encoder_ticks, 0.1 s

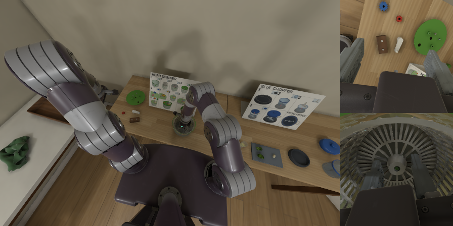R joints -27 59 19 94 0 8 132, 389 -19 27, 0 0 -100, -97 26 0, 44. L joints 46 10 15 117 0 19 50, 332 475 318, 23 24 -94, 96 8 25, 94. Torso joints 891. Base. Camera 8 15 871, 50 10 -86, 20 -98 0
1738,2720,2265,3121,2052,2134,3548,44,2576,2159,2215,3383,2045,2262,2619,94,891,0,0,2048

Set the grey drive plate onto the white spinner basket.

1737,2702,2265,3134,2051,2140,3550,44,2577,2159,2215,3383,2046,2262,2618,94,892,0,0,2048
